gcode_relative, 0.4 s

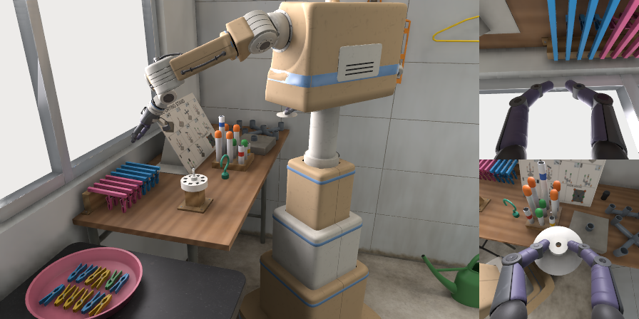R 338 -119 234, 49 58 -65, 76 -64 0, 27, tips 0 -23 146, 0 20 146. L 474 531 195, 46 40 -79, -66 75 0, 18, tips 0 18 146, 0 -17 146. Base. Camera -855 918 648, 77 -50 -38, -55 -84 -1

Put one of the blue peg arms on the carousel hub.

T1 G91 G1 X0.3 Y-0.3 Z-0.1 A0.0 B0.0 C0.0 S11.5
T2 G91 G1 X26.3 Y16.7 Z-28.0 A0.0 B0.0 C0.0 S18.3
